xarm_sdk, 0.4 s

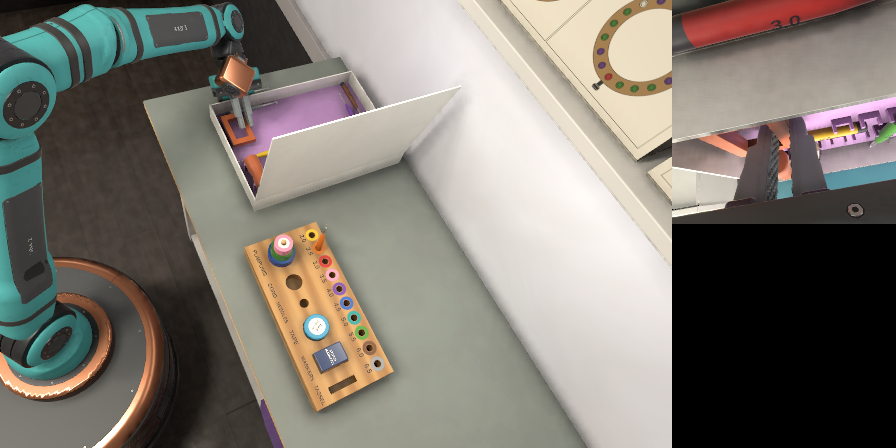R 687 94 814, -17 -67 -72, 97 -24 0, 11. Camera 230 -516 1743, 43 25 -87, 74 -64 18
arm.set_servo_cartesian([687.5, 94.3, 814.1, -179.9, 43.8, 76.4])
arm.set_gripper_position(82)

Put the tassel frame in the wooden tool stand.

arm.set_servo_cartesian([666.5, 75.6, 905.5, -180.2, 41.7, 76.1])
arm.set_gripper_position(4)
